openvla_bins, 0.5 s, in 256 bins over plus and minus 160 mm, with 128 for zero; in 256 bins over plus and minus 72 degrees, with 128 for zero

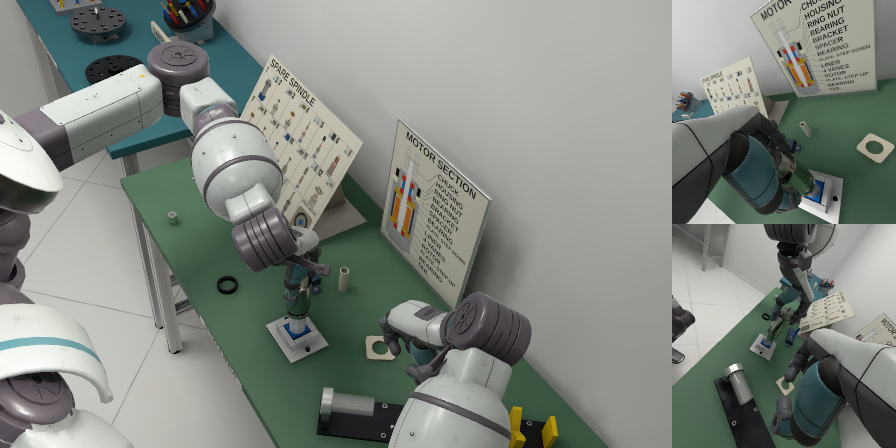R 115 232 1092, -7 71 71, -50 -64 59, 12, tips 24 35 133, 26 81 135, 9 55 93. L -72 114 1254, -6 72 69, -27 65 -71, 56, tips 22 -20 154, 34 -96 155, 9 -96 154. Base. Camera 1143, 7 -71 -70

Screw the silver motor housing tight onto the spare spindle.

128 128 128 128 128 128 27 128 128 128 128 128 128 128 128 128 127 128 128 130 107 108 120 128 128 128 128 128 128 128 128 128 128 128 128
